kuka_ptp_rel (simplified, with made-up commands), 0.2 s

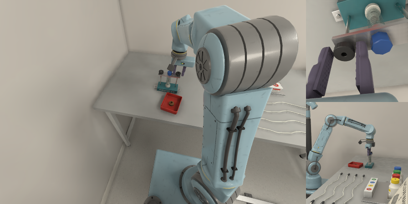R joints -46 20 -31 93 -14 84 -9, 501 183 126, 0 -1 -100, 5 100 -1, 33. Torso joints 369. Camera 13 200 489, 60 12 -79, 20 -98 0

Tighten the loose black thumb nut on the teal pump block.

PTP_REL {A1 3.47, A2 -1.62, A3 5.44, A4 1.32, A5 -1.95, A6 -1.19, A7 -20.76}
